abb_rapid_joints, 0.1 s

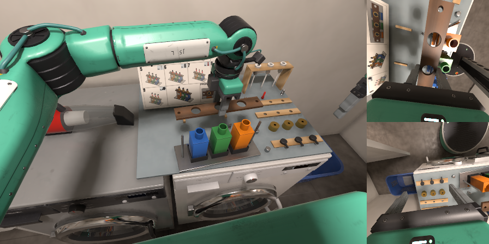R joints 28 123 -30 121 115 -77 12, 351 -537 244, 0 0 -100, 0 100 0, 110. L joints 99 -9 -90 80 -81 90 -1, 487 -204 193, 1 0 -100, -100 0 -1, 43. Torso joints 630. Base. Camera 130 -19 567, 64 -13 -76, -20 -98 0
T_ROB_R: MoveAbsJ [27.7,122.5,-30.5,121.3,115.4,-76.7,12.2], vmax, fine, tool0;
T_ROB_R: g_MoveTo 110.0;
T_ROB_L: MoveAbsJ [99.2,-9.0,-90.5,80.5,-81.5,89.7,-0.5], vmax, fine, tool0;
T_ROB_L: g_MoveTo 43.0;
Set_torso [630.0];
Set_base [0.0,0.0,0.0];

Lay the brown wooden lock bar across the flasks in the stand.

T_ROB_R: MoveAbsJ [27.7,122.5,-30.4,121.3,115.4,-76.7,12.3], vmax, fine, tool0;
T_ROB_L: MoveAbsJ [99.2,-8.9,-90.3,87.0,-81.0,89.0,6.6], vmax, fine, tool0;
T_ROB_L: g_MoveTo 31.8;
